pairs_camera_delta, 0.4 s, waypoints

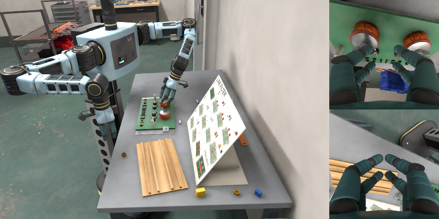R -223 103 931, 6 85 53, -42 -46 78, 3, tips 19 -9 131, 19 9 131, -19 9 131, -19 -10 131. L 2 -58 1294, -38 82 43, 16 52 -84, 36, tips 19 25 131, 19 -27 131, -19 -25 131, -19 25 131. Base. Camera 713, -6 -85 -53

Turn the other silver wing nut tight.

R: position x=-1 y=-1 z=+1 rotation rx=+0.1 ry=+0.0 rz=+0.0 grip=+1 thumb thumb_x=+0 thumb_y=+0 thumb_z=+0 index index_x=+0 index_y=+1 index_z=-1 middle middle_x=+0 middle_y=+0 middle_z=+0 ring ring_x=+0 ring_y=+0 ring_z=+0 | L: position x=-20 y=-21 z=+36 rotation rx=-0.3 ry=-0.1 rz=-0.1 grip=-3 thumb thumb_x=+0 thumb_y=+0 thumb_z=+0 index index_x=+0 index_y=+3 index_z=+0 middle middle_x=+0 middle_y=+0 middle_z=+0 ring ring_x=+0 ring_y=-1 ring_z=+0 | base forward=+0 left=+0 turn_left=+0.0
